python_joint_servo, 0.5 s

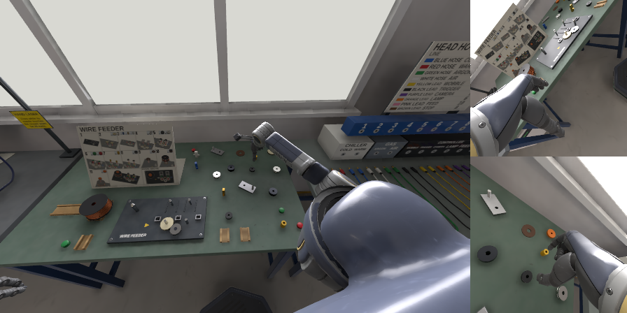R joints 64 60 -74 79 33 -71 44, 569 -444 92, -1 1 -100, 83 -56 -1, 40, tips 15 9 124, 15 84 125, 6 43 74, -10 40 66, -21 39 59. L joints 88 58 -64 83 88 -93 -64, 403 437 133, 0 0 -100, -62 78 0, 96, tips 15 12 123, 21 -106 124, 4 -106 125, -13 -107 122, -28 -104 102. Torso joints 631. Base. Head -32 43. Camera 103 -43 647, 62 -38 -69, -52 -85 0
right.servo_j([1.122, 1.054, -1.290, 1.371, 0.573, -1.232, 0.771])
right.gripper.move(0.040)
right.move_thumb(0.015, 0.009, 0.124)
right.move_index(0.015, 0.084, 0.125)
right.move_middle(0.006, 0.043, 0.074)
right.move_ring(-0.010, 0.040, 0.066)
right.move_little(-0.021, 0.039, 0.059)
left.servo_j([1.538, 1.019, -1.114, 1.451, 1.536, -1.624, -1.109])
left.gripper.move(0.096)
left.move_thumb(0.015, 0.012, 0.123)
left.move_index(0.021, -0.106, 0.124)
left.move_middle(0.004, -0.106, 0.125)
left.move_ring(-0.013, -0.107, 0.122)
left.move_little(-0.028, -0.104, 0.102)
torso.move(0.631)
base.move(0.000, 0.000, 0.000)
head.move(-0.551, 0.756)

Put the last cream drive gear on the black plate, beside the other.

right.servo_j([1.061, 1.165, -1.189, 0.934, 0.689, -1.050, 0.581])
right.move_index(0.016, 0.084, 0.125)
right.move_ring(-0.010, 0.041, 0.066)
